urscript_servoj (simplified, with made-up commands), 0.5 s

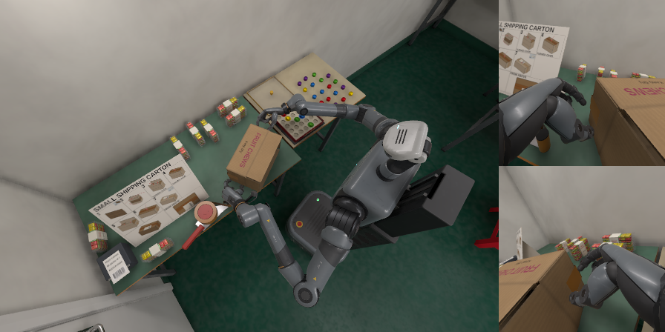R joints 33 44 -34 104 78 -36 43, 619 -19 904, -13 85 -51, 98 20 9, 28, tips 17 16 124, 26 77 125, 6 44 75, -13 40 67. L joints -24 61 11 132 52 -38 64, 516 327 903, 34 -61 -71, -92 -38 -11, 27, tips 17 -16 124, 26 -76 125, 6 -43 75, -13 -40 67. Torso joints 564. Base. Camera 208 538 1968, 27 -29 -92, -76 -65 -2
right: servoj([0.5679, 0.7715, -0.5901, 1.8213, 1.3698, -0.6261, 0.7500])
right: rq_move(180)
right: set_thumb([0.017, 0.016, 0.124])
right: set_index([0.026, 0.077, 0.125])
right: set_middle([0.006, 0.044, 0.075])
right: set_ring([-0.013, 0.040, 0.067])
left: servoj([-0.4110, 1.0568, 0.2007, 2.2997, 0.9151, -0.6676, 1.1173])
left: rq_move(182)
left: set_thumb([0.017, -0.016, 0.124])
left: set_index([0.026, -0.076, 0.125])
left: set_middle([0.006, -0.043, 0.075])
left: set_ring([-0.013, -0.040, 0.067])
set_torso([0.564])
set_base([0.000, 0.000, 0.0000])

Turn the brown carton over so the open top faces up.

right: servoj([0.3998, 0.6698, -0.4623, 1.8201, 1.6744, -0.4190, 0.0832])
left: servoj([-0.5058, 0.7861, 0.1217, 2.3170, 0.5417, -0.3373, 0.9278])
left: set_thumb([0.017, -0.016, 0.123])
